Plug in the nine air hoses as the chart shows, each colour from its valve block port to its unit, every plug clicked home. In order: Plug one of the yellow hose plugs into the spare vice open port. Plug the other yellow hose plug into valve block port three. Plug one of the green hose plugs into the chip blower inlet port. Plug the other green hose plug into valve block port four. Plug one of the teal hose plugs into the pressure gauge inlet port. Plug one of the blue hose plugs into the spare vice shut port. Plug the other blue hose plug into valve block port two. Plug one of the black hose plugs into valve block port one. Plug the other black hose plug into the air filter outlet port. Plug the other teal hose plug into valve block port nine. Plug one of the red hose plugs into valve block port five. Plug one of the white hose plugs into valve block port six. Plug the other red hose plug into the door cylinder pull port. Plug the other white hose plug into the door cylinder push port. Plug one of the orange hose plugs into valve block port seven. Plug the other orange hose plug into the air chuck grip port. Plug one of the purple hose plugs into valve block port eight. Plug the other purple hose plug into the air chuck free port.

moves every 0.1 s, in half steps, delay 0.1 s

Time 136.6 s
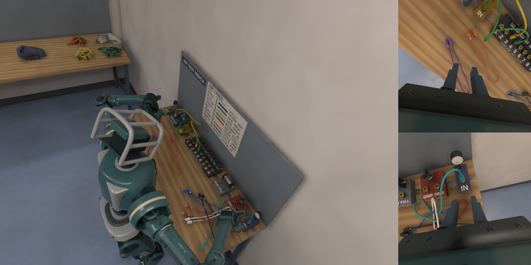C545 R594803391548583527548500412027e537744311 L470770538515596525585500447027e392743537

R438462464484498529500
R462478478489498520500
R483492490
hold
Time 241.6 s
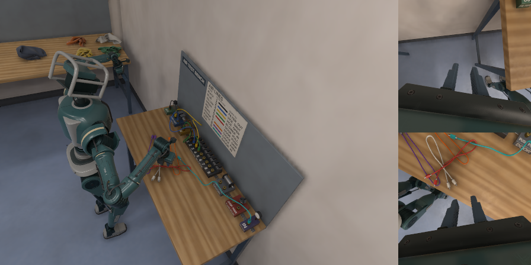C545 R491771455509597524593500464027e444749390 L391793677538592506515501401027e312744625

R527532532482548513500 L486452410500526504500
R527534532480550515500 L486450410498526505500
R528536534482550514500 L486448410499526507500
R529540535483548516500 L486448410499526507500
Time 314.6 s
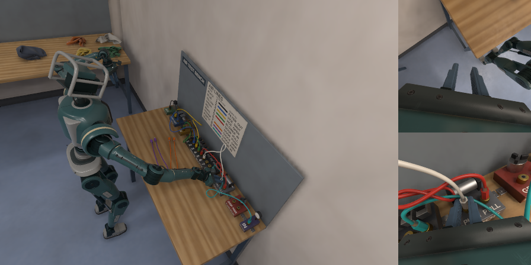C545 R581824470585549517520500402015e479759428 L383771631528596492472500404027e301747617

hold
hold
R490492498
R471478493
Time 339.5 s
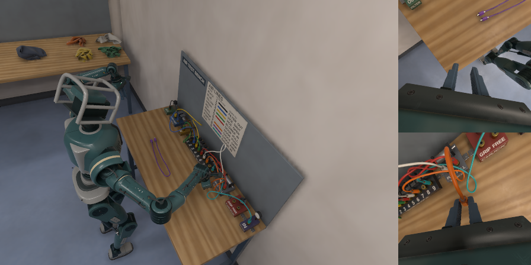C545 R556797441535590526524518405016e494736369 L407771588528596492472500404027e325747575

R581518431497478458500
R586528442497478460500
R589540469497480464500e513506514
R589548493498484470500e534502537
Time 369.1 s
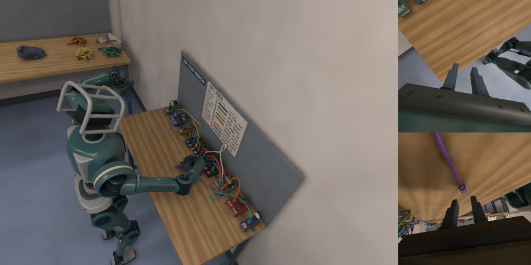C545 R511829498439572533453500412027e516760417 L416771575528596492472500404027e333747562

R483538510
R493532503
R500524500e495510509
R500518500e496504506
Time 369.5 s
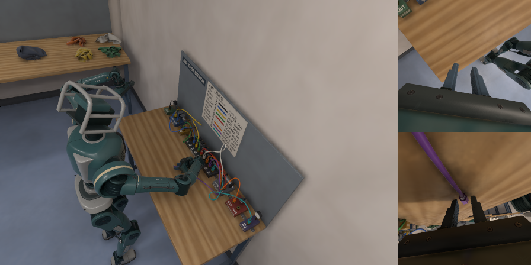C545 R508837499439572533452500413027e514765419 L416771575528596492472500404027e333747562

hold
R500510500
R500510500500500500473
hold
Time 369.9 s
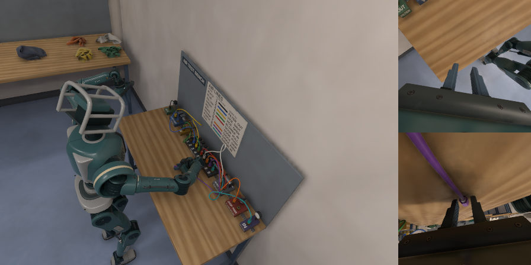C545 R508837499439572534452500412026e514765420 L416770575528596492472500404027e333747562

hold
hold
hold
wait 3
R500484496
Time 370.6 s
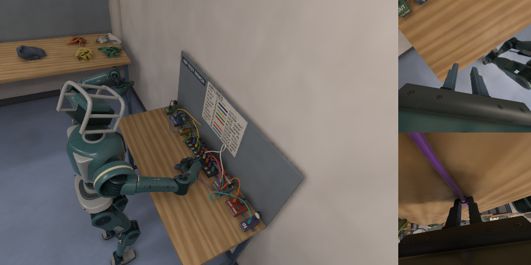C545 R508837500440572535451501413016e514765420 L416771575528596492472500404027e333747562

R503456492497498497500
R516424482496494486500
R525410463495490474500e522412455
R537410446494488466500e518404446
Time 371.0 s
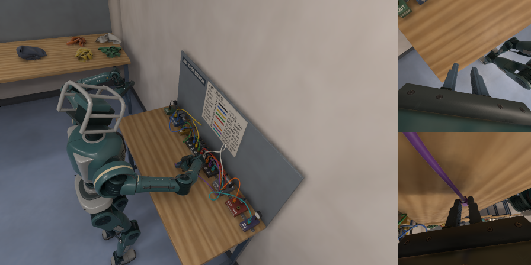C545 R509829498442575532453501412016e516759416 L416771575528596492472500404027e333747562

R544418437495486463500e510408443 Le500502500
R551428427495486463500e502418440
R557436420492486462500
R562448413492486462500
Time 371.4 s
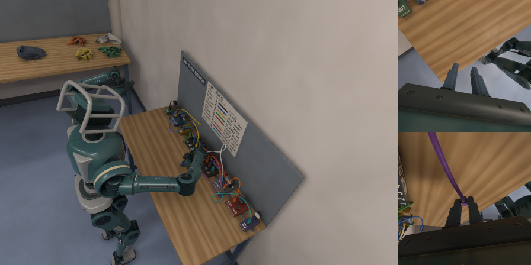C545 R518810485462589525463510408016e518739404 L416770575528596492472500404027e333747562

R565456410494486461500
R566466407494486461500e482460429
R570472406491486460500
R572480405492486462500
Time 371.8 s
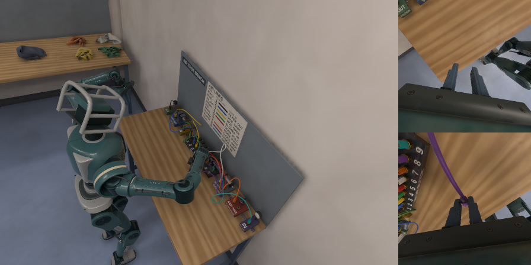C545 R531801465487598517476514404016e515729388 L416771575528596492472500404027e333747562

R574486406494486461500
R577490407494486461500e471498430
R576492409494488461500e471506434
R579498412494488461500e470526432
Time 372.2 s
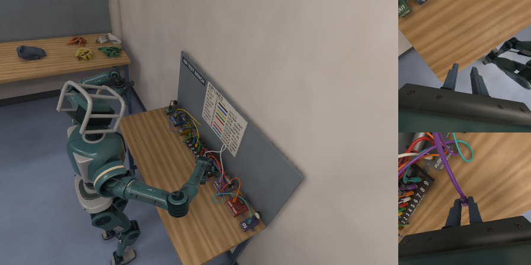C545 R547797445514598513491514401016e510727372 L416771575528596492472500404027e333747562

R586502418494486461500e475538443
R591508425494486461500e479532457
R597512433493486459500e482520469
R603522452493488459500e495524489
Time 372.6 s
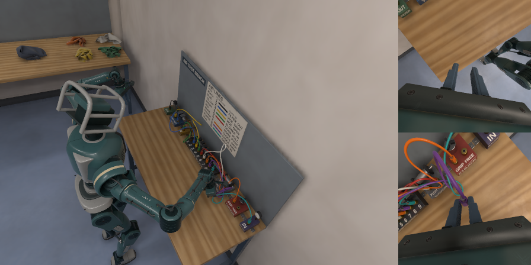C545 R565797427540591511504510401016e504733359 L416770575528596492472500404027e333747562

R608528472494488461500e511530510
R609536495495488465500e526524534
R602540514498488470500e533518551
R580538522499494483500
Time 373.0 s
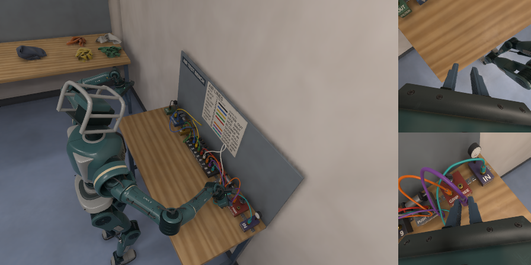C545 R588803419563577511515502401016e506738361 L416770575528596492472500404027e333747562

R554530524
R527516516
R508504508502500499500
R499500503
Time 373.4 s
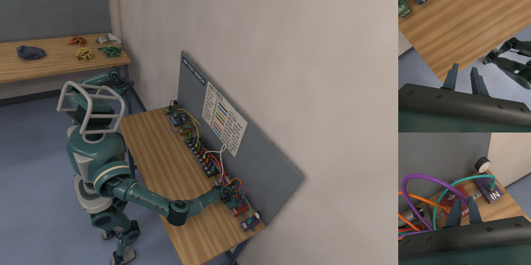C545 R601810423568572512518500402016e511741371 L416771575528596492472500404027e333747562

hold
R502504504
R509514509
R515526513
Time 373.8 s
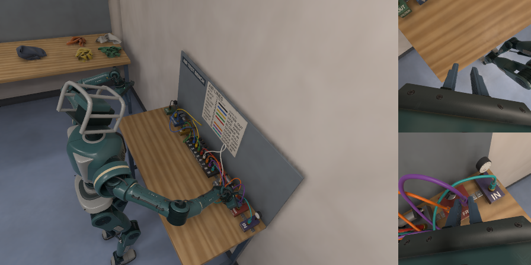C545 R601810423569572513518500402016e511741371 L416771575528596492472500404027e333747562

R515536515
R512540512
R506534508
R502526505
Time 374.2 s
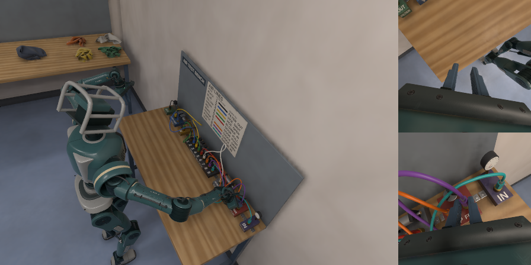C545 R604817426569572513518500402016e514745377 L416771575528596492472500404027e333747562

hold
R500504500
hold
hold
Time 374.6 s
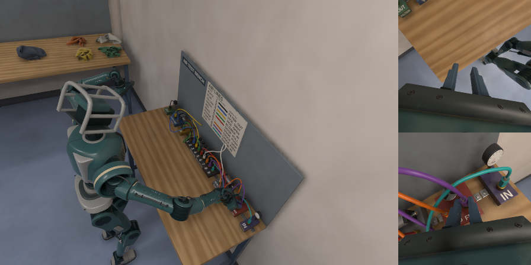C545 R604820427569572513518500402016e514747379 L416771575528596492472500404027e333747562

R500504500
R499510498
R499512498
R500510500
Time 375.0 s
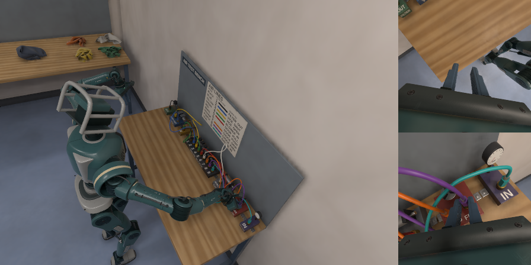C545 R604821426569572513518500402016e514747379 L416771575528596492472500404027e333747562

R501512502
R500514500
R497512499
hold
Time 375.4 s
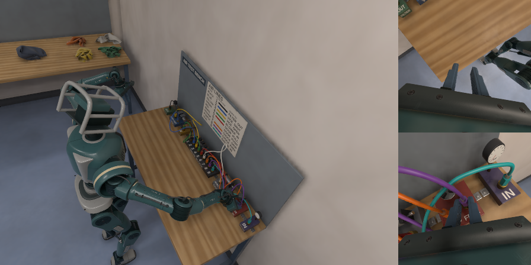C545 R605823426569571513519500402016e515749379 L416771575528596492472500404027e333747562

hold
R499518498
R502528499e505508515
R502532499e502508514
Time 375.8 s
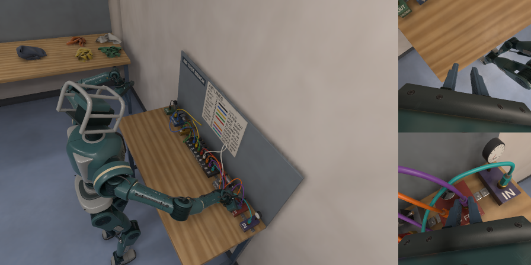C545 R605823426569571513518500402016e515749380 L416771575528596492472500404027e333747562

R502538499e502512514
hold
hold
R499516498
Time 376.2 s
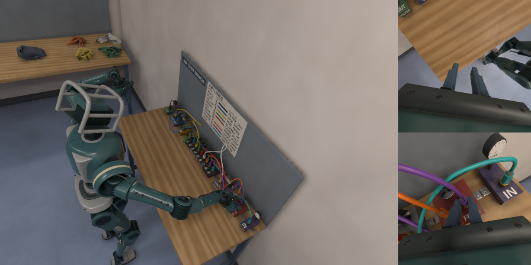C545 R605825426570570513518500402016e515750381 L415771575529595492472500404027e333747562

R499504498
R499498498
R499496498
R499504498
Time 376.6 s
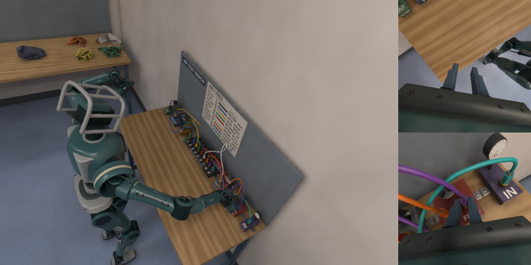C545 R605825427569571513519500402016e515749380 L416771575528596492472500404027e333747562

R499510498
R499508498
R499504498
hold
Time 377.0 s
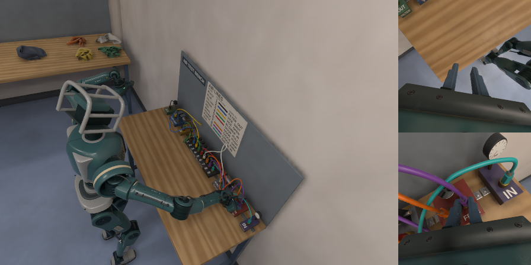C545 R605825427569571513519500402016e515749381 L415770575528596492472500404027e333747562

R499502498
hold
hold
R499502498499500503511
hold
